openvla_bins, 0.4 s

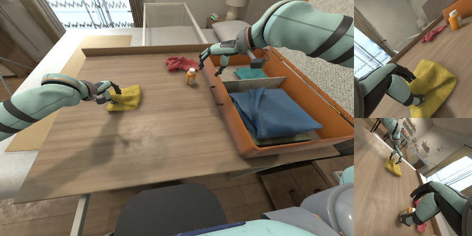R 116 -172 423, -15 41 90, -87 -48 8, 48, tips 13 9 105, 18 70 105, 3 69 106. L -260 -88 510, 15 41 90, -7 91 -40, 38, tips 13 -14 105, 18 -65 105, 4 -66 105. Base. Head -9 46. Camera 429, 3 -55 -84

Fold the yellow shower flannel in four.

128 128 128 128 128 128 151 128 128 128 128 128 128 128 128 128 129 128 128 126 128 128 80 128 125 128 128 132 128 128 132 128 128 128 128 128 128
